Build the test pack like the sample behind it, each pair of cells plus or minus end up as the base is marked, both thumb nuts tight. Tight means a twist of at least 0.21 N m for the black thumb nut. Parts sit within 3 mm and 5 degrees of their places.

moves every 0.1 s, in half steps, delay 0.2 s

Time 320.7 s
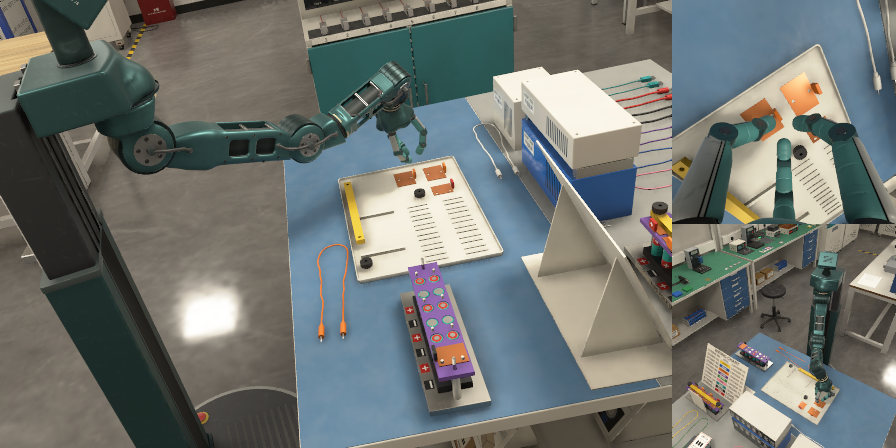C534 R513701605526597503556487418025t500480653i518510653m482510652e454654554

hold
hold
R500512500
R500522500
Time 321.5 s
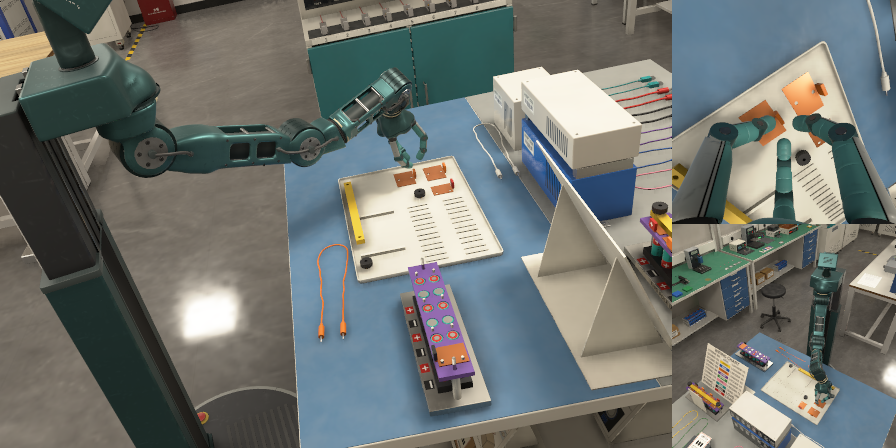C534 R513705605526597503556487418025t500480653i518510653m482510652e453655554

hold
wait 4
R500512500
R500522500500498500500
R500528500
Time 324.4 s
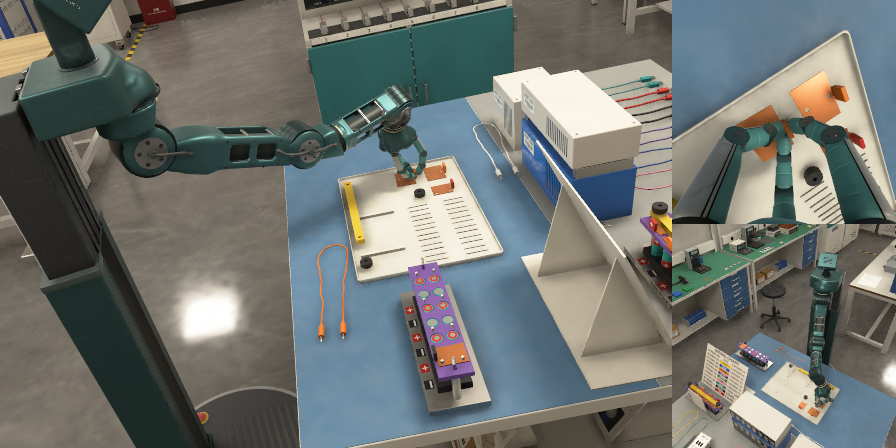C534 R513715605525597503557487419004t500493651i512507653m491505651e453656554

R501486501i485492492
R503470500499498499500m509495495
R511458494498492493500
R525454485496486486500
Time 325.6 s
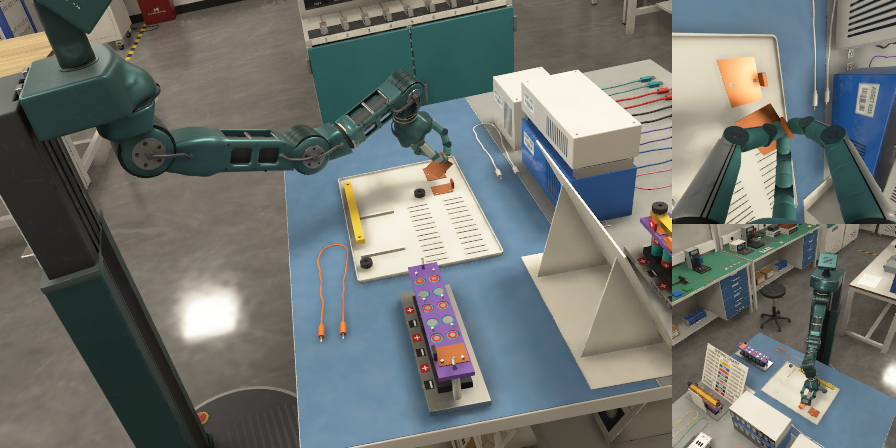C534 R535697591559580512575452454002t500493650i512507653m493504650e457656546

R545474447484458472500
R541476443482458475500m510496494
R535476440480460477500m510496494
R531476439480460477500m510496494
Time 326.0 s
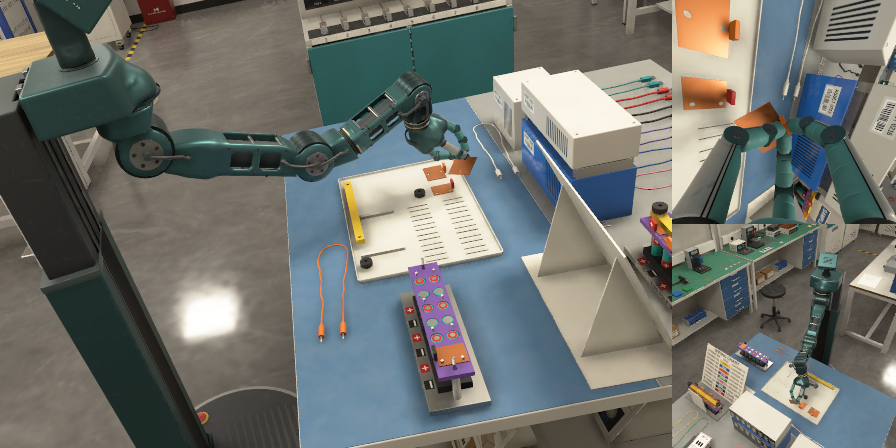C534 R545692579568569523573434483002t500493650i512507653m493504650e459657540

R524480438479458478500m510496494
R521480435479458481500m510496494
R516482431477460484500i481488488m510496494
R511484429475460486500i481488488m510496495
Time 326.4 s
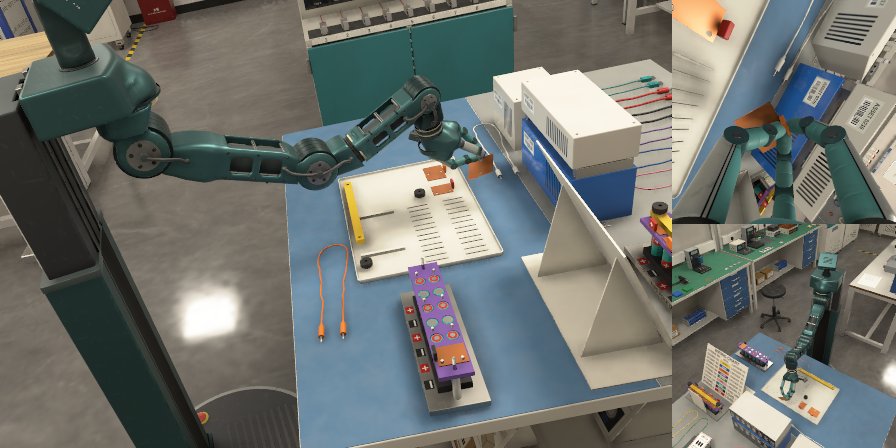C534 R551687567570563535562423514002t500493650i512507653m493504650e461658532

R505488426477458487500t501508496i481488488m510496495
R500490425477458490500t501508496i481488488m510496495
R496492421475460491500t501508496i481488487m510496494
R492492420475462491500t501508496i481488487m510497494
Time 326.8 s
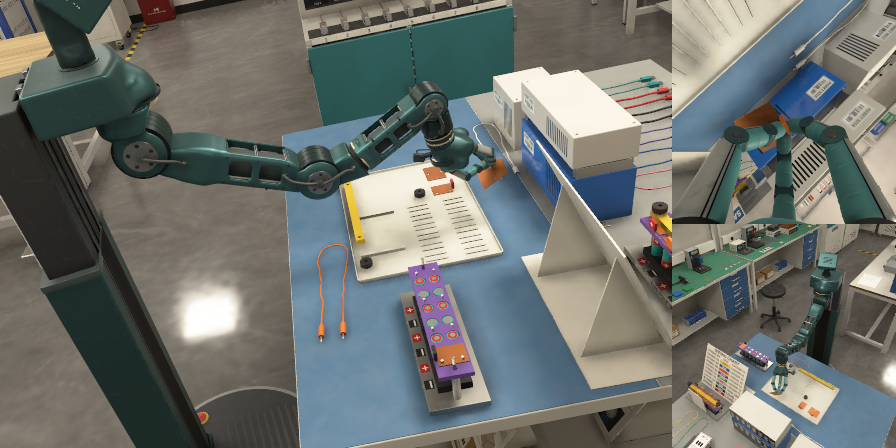C534 R552684551564563544546423544002t500493650i512507653m493504650e463658524

R486496417476462494500t501508496i481488487m510497494
R482496422476464497500t501508496i481488487m510497494
R489498450483476498500t501507495i481487487m510497494
R495500482t501507495i481487487m510497494
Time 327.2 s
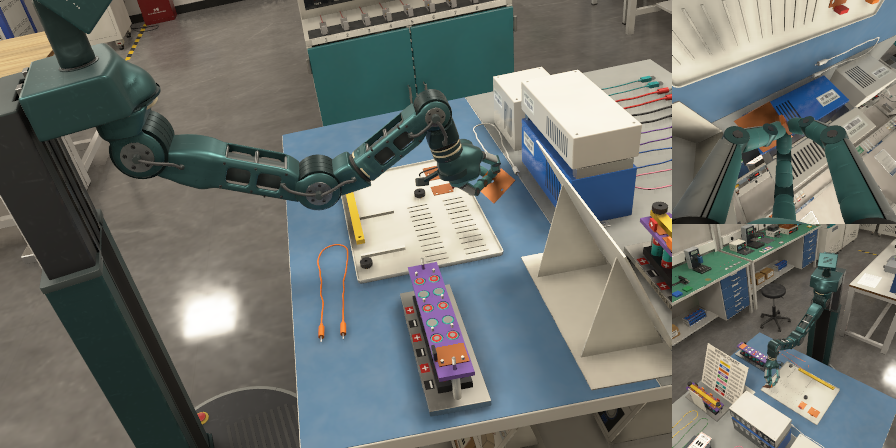C534 R549683534553569549527431567002t500493650i512507653m493504650e463659515

Rt501507496i481487487m510497495
Rt501507496i481487487m510497495
Rt501507496i481487487m510498495
Rt501508496i481487487m510498495
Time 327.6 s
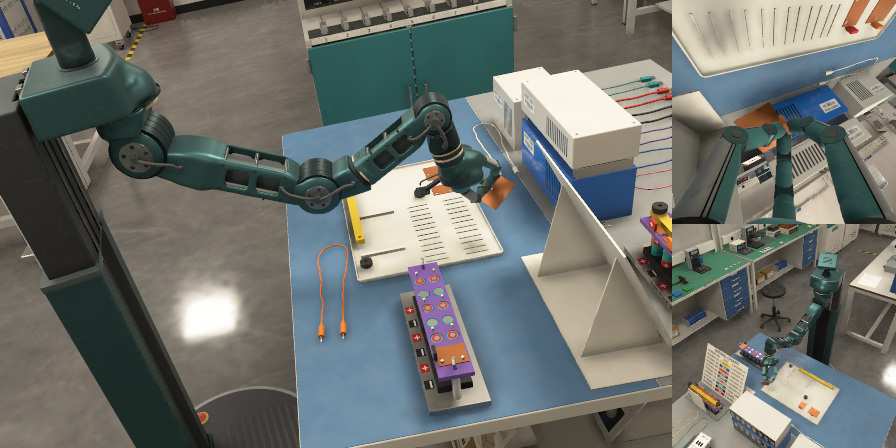C534 R549683532552570549524433570002t500493650i512507653m493504650e463659514

R493500481494492500500t501508496i481487487m510498495
R485498446484476499500t501507496i480487487m510498495
R475498418479466500500t501507496i480487487m510498495
R468500407475464501500t501507496i480487486m510498495
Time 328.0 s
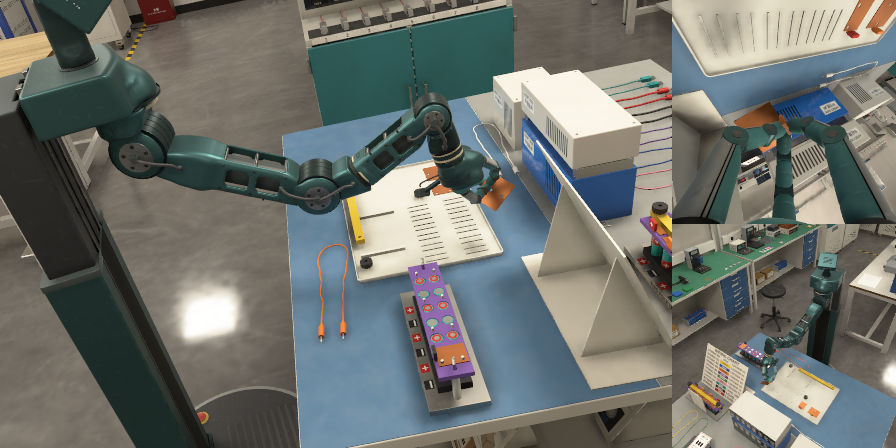C534 R547683527548572549518437575002t500493650i512507653m493504650e463660512

R466502407473464503500t501507496i480487486m510498495
R463502407475466504500t501507496i480487486m509498495
R460502407475466504500t501507496i480486486m509498495
R458500406475466507500t501507496i480486486m509498495
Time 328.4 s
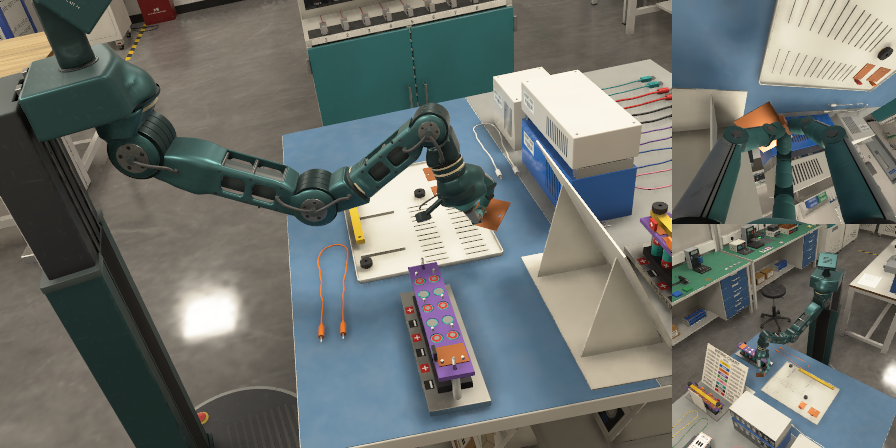C534 R540684507534582546498452587002t500493650i512507653m493504650e462660503

R457500404474468508500t501507496i480486486m509498496
R453500403474468508500t501507496i480486486m509499496
R451502405472468510500t501507496i480486486m509499496
R451502405474470511500t501507496i480486486m509499496
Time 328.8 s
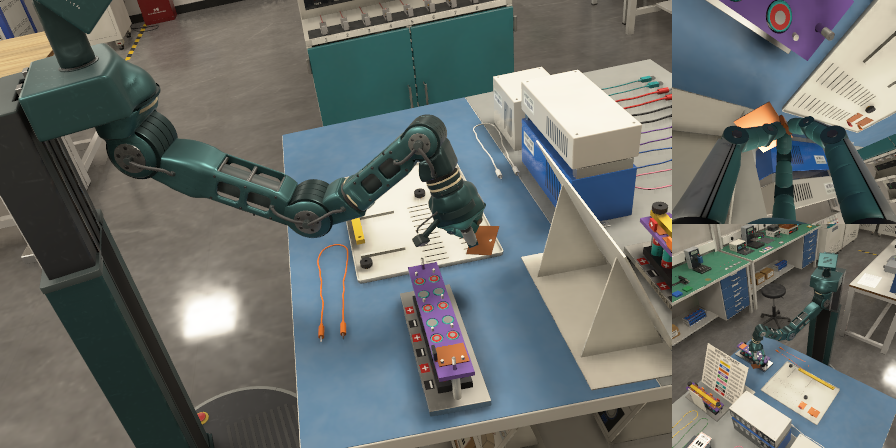C534 R531684490521590538481466592002t500493650i512507653m493504650e461661497

R450500403474470511500t501507496i480486486m509499496
R447500404472470513500t501507496i480486486m509499496
R447500406472472513500t501507496i480486486m509499496
R449502411474474514500t501507496i480486486m509499496
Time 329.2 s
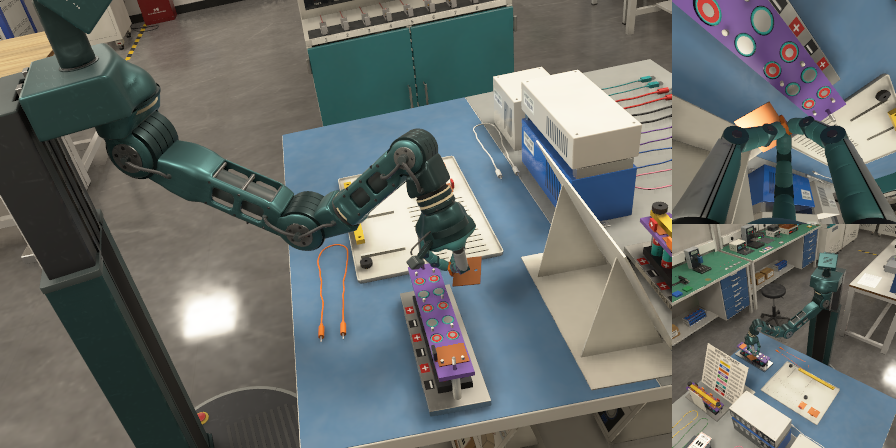C534 R521685469507597523462481591002t500493650i512507653m493504650e458662489

R456506420477476514500t501507496i480486485m509499496
R463508434481480512500t501507496i480486485m508499496
R473512452485486508500t501507497i480486486m508499497
R483516471490492505500t501507497i480486486m508499497
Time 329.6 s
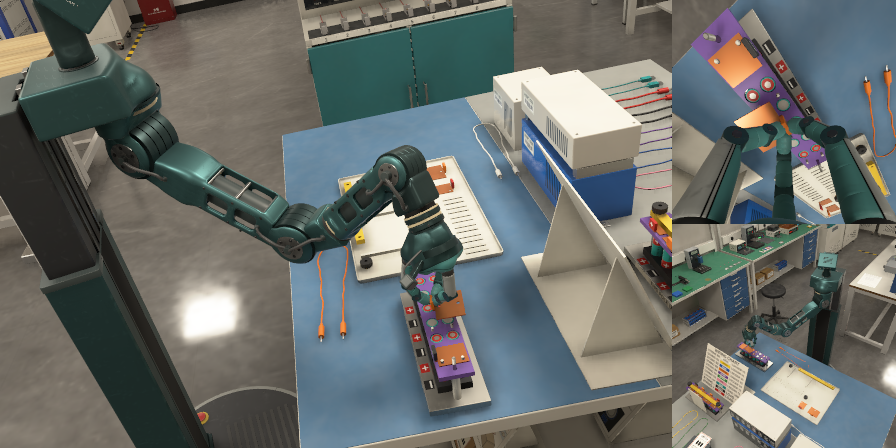C534 R509686449494600505446493584002t500493650i511507653m493504650e454665482

R491516486494496503500t501507497i480486486m508500497
R497508494497498500500t502507496i480486486m508500496
Rt502507496i480486486m508500497
Rt502507496i480486486m508500497
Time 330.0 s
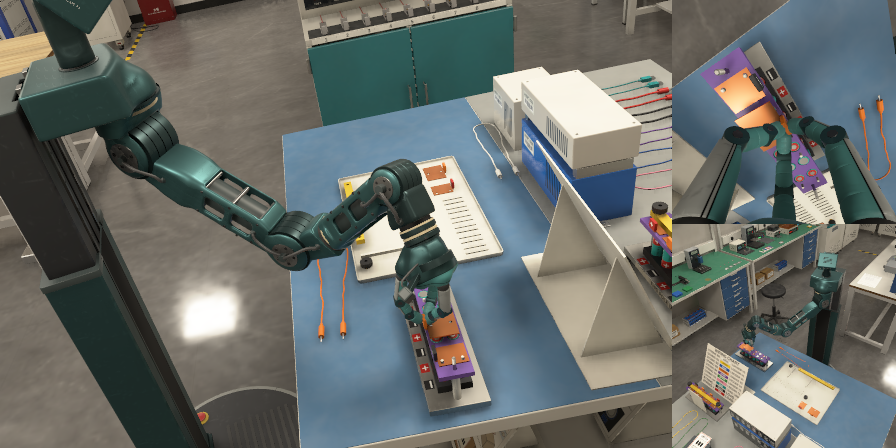C534 R507689444491600499443495582002t500493650i512507653m493504650e452668482

R500500500500500500500t502507496i480485486m508500497
Rt502507496i480485485m508500496
Rt502507496i480485485m508500496
Rt502507496i480485485m508500496
Rt502507496i480485485m508500497
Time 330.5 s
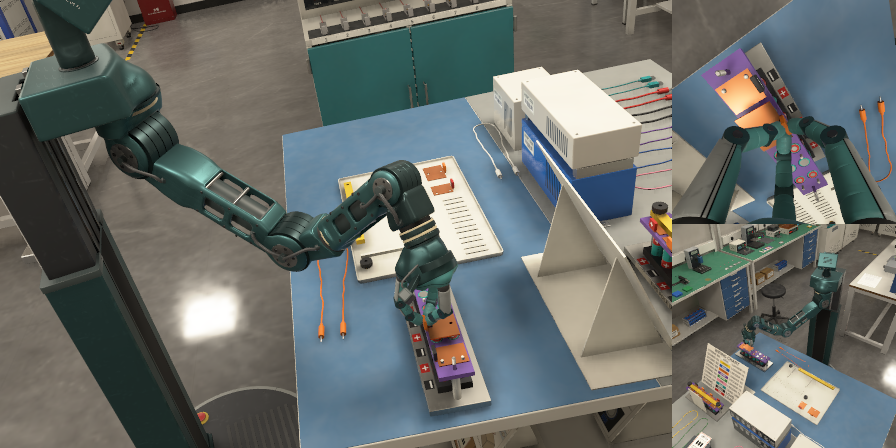C534 R507689444491600499443496582002t500493650i512507653m493504650e452668482

Rt502507496i480485485m508500497
Rt502507496i480485485m508500497
R500500500506498500500t502507496i480485485m508500497
R500504500514496499500t502507496i480485485m508501497
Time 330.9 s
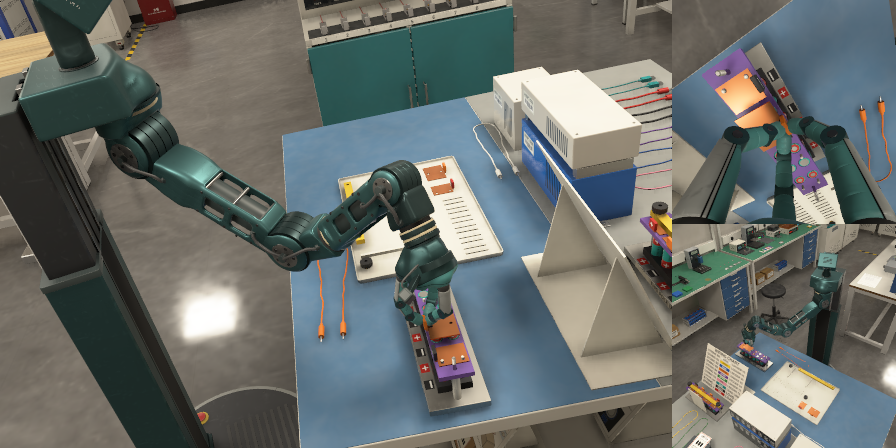C534 R507689444491600499443496582002t500493650i512507653m493504650e452668482

R500506500521494498500t502507496i480485485m507501497
R500508500522492496500t502507496i480485485m507501497
R499508499520494496500t502507496i480485485m507501497
R500508500t502507496i480485485m508500497
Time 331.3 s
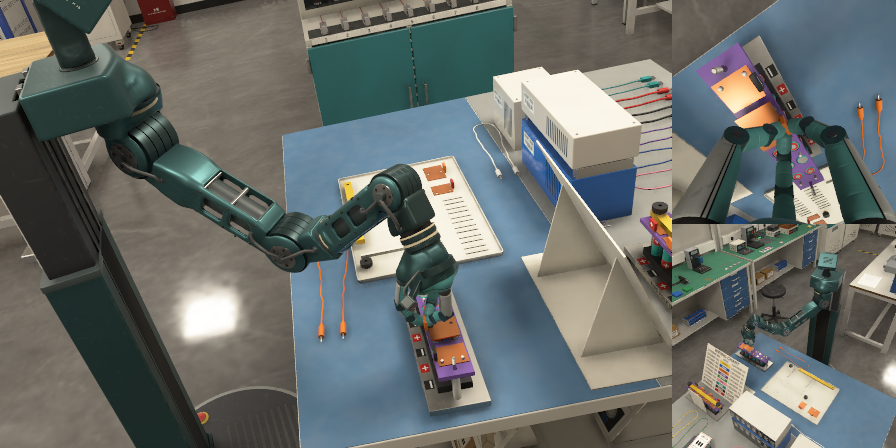C534 R507690445492599510440488579003t500493650i511507653m493504650e451666477

R500506500t502507496i480485485m508500497
R500508503t502507496i480485485m508500497
R500512503t502507496i480485485m508500497
R501516501t502507497i480485486m508500497
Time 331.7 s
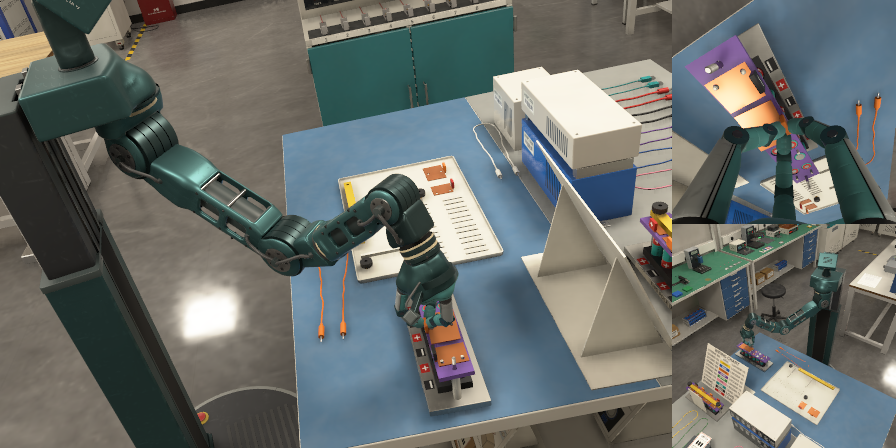C534 R507691444493598516438483577003t500493650i511506653m492505651e451666476

R501516501t502507497i480485486m509500497
Rt502506497i480485485m509501497
Rt502506496i480485485m509501497
Rt502506496i480485485m508501496
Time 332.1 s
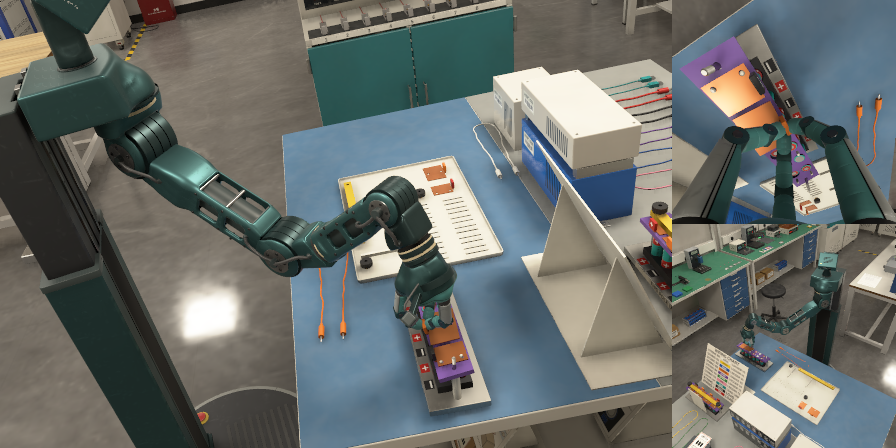C534 R506692444494599516438484577003t500494650i511507653m492504651e450666476

Rt502506497i480485486m509501497
Rt502506497i480485485m508501497
Rt502506497i480485485m508501497
Rt502506497i480485485m509501497
Rt502506497i480485486m509501497
R504508501t502506497i480485486m509501497
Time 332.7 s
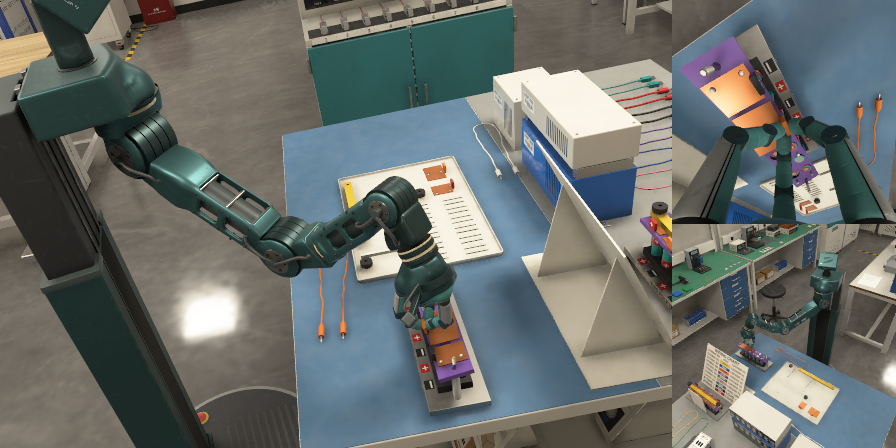C534 R506692444494599516438484577003t500494650i511507652m492504650e450667476

R506500503t502506497i480485486m509501497
R504494501t502506497i480485486m509501497
R503488503t502506497i480485486m509501497
R500486503497498503500t502507497i480485486m509501497
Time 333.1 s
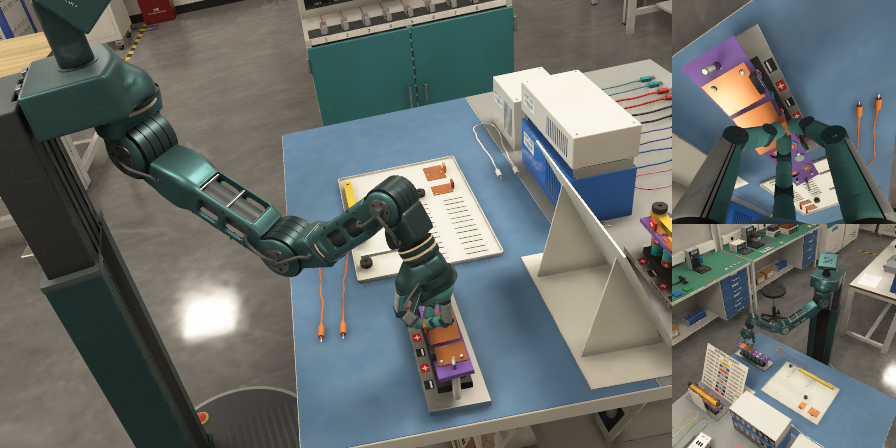C534 R507691444493598516438483577003t500493650i511506652m492505651e451666476

R500486503492498506500t502507497i480485486m509501496
R502490504488498508500t502507497i480485486m510501496
R502492504486496509500t502507496i480485486m510500496
R502494504490496508500t502508496i481486486m510500496
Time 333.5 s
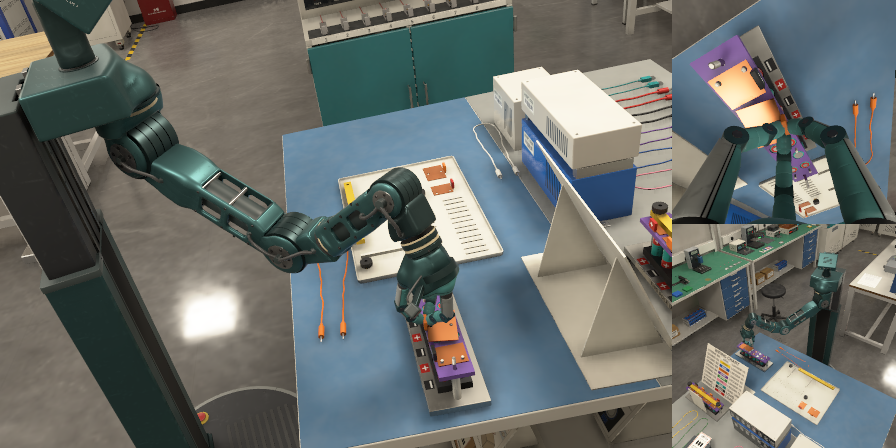C534 R507689445490599511438485577003t500493651i511506652m492505651e453664478

Rt502508496i481486486m510500496
Rt502508496i481486486m510500496
Rt502508495i481486486m510500495
Rt502508495i481486486m510500495
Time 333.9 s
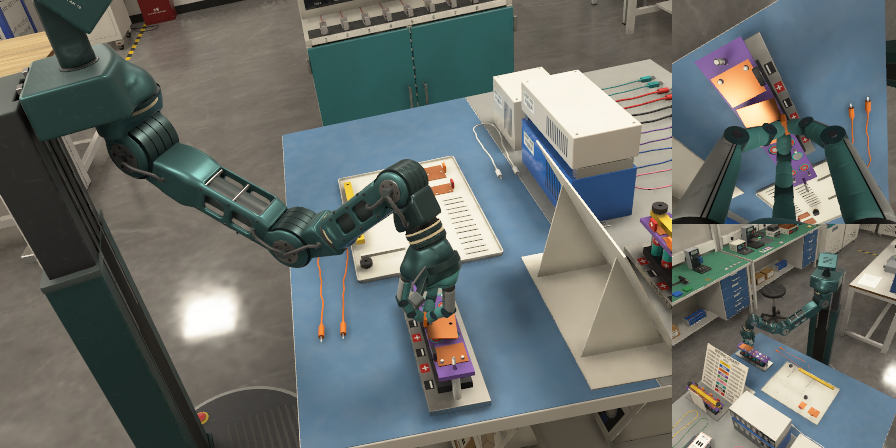C534 R507688445486599507437486576003t500493651i511506652m491505652e454664479

Rt502508495i481486486m510500495
Rt502508496i481486486m510500496
Rt502508496i481486486m510500496
Rt502508496i481486486m510500496
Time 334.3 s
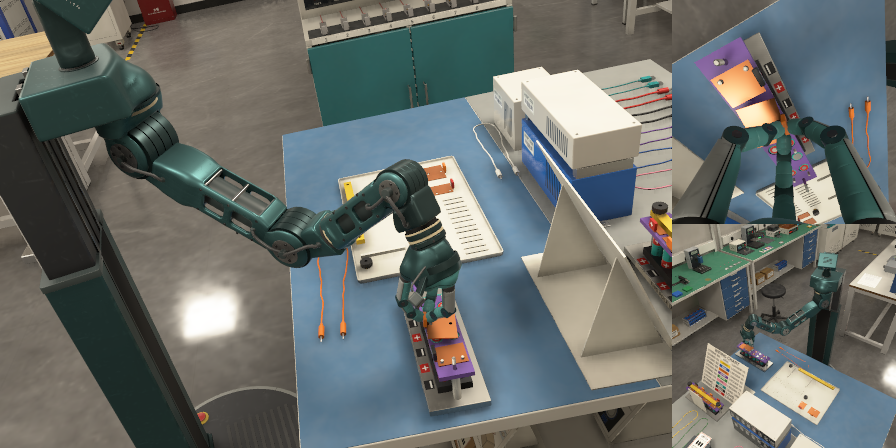C534 R507688445486599507437486576003t500493650i511506652m492505651e454664479

Rt502508496i481486487m510500496
Rt502508496i481486487m510500496
Rt502508495i481486486m510500495
Rt502508495i481486486m510500495
R499500501499498499500t502508495i481486486m510500495
R499502501498492496500t502508496i481486487m510500496
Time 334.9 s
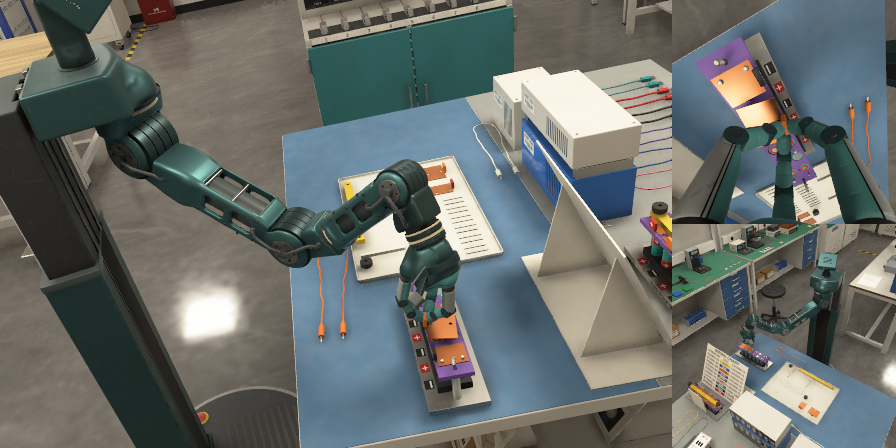C534 R507688445486599507437486576003t500493651i511506652m492505651e454664479

R499504501498488493500t501508496i481486487m510500496
R497504503498486493500t501508496i481486487m510500496
R497502503498486493500t501508496i481486487m510500496
R499504501498486493500t501508496i482486487m510500496
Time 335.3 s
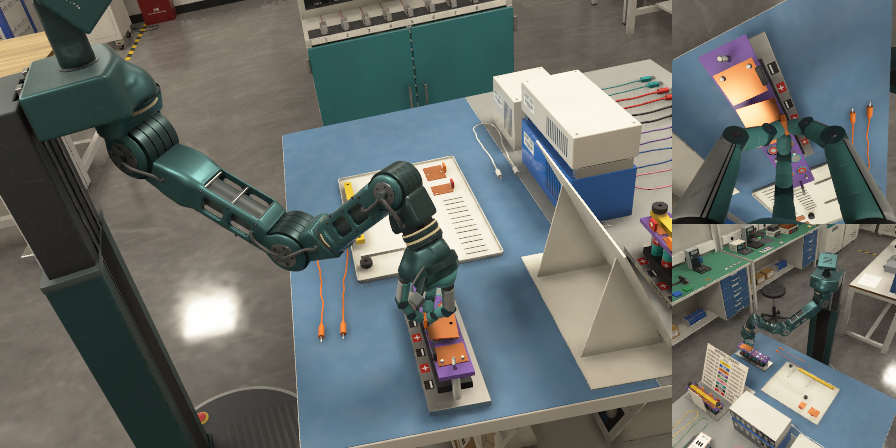C534 R507689446490599505431490572003t500492651i510506652m491505651e452667480

R499502501498488496500t501508496i482486487m510500496
Rt501508495i482486486m510500495
Rt501508495i482486486m510500495
Rt501508496i482486487m510499496
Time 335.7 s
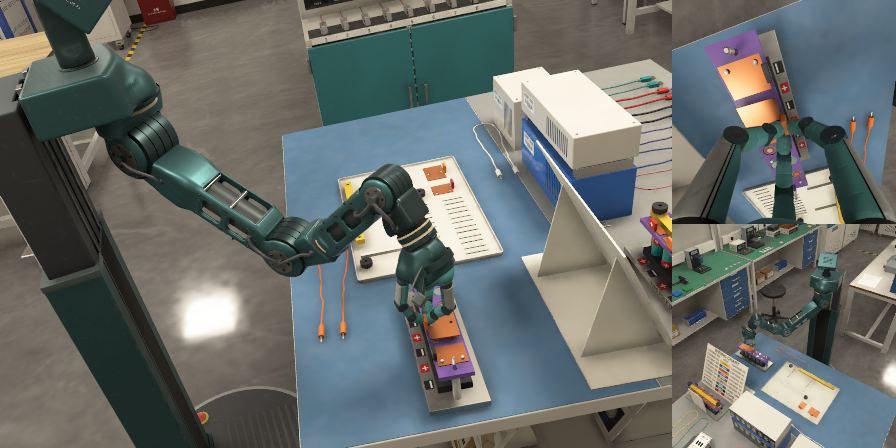C534 R507689446492600503425492566003t500492651i510506652m491505651e450669480

Rt501508496i482486487m510500496
Rt501508496i482486487m510499496
Rt501509495i482486487m511499495
Rt501509495i482486487m511499495
